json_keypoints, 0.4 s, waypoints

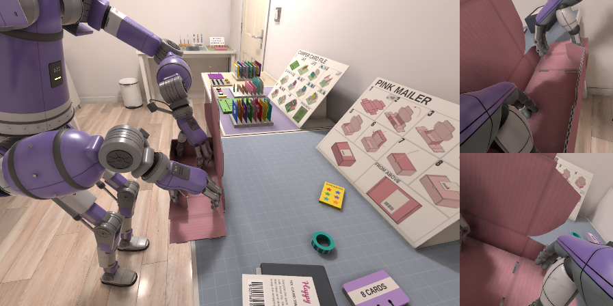R 483 -265 816, 4 20 -98, 100 5 5, 80, tips 13 -2 124, 21 93 125, 4 93 126, -13 94 121. L 437 -84 802, -16 -1 -99, -81 57 12, 75, tips 15 -1 124, 21 -92 126, 4 -89 124, -12 -93 122. Base. Camera 566 -644 1214, 0 83 -56, 100 2 3
{"right": {"points": [477.9, -288.8, 933.3, 433.2, -267.7, 813.1, 532.6, -262.4, 818.4], "thumb": [12.9, -1.7, 123.9], "index": [20.6, 93.2, 125.1], "middle": [3.9, 92.6, 125.5], "ring": [-12.9, 93.6, 121.5]}, "left": {"points": [456.0, -83.1, 920.9, 398.6, -57.3, 808.4, 475.5, -111.1, 796.5], "thumb": [14.9, -0.5, 124.1], "index": [21.1, -91.8, 126.1], "middle": [3.6, -88.5, 124.0], "ring": [-12.4, -93.2, 121.8]}, "base": [0.0, 0.0, 0.000]}

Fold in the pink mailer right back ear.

{"right": {"points": [494.0, -256.1, 927.7, 442.0, -223.5, 813.9, 537.7, -214.6, 813.3], "thumb": [15.2, 1.6, 124.8], "index": [20.5, 93.1, 125.2], "middle": [4.1, 92.4, 125.3], "ring": [-12.9, 94.3, 121.5]}, "left": {"points": [457.3, -83.8, 906.2, 391.1, -53.1, 797.7, 474.3, -112.3, 779.7], "thumb": [15.0, -0.4, 124.1], "index": [21.1, -93.0, 125.3], "middle": [5.7, -103.4, 127.0], "ring": [-12.6, -95.5, 121.7]}, "base": [0.1, -0.1, 0.000]}
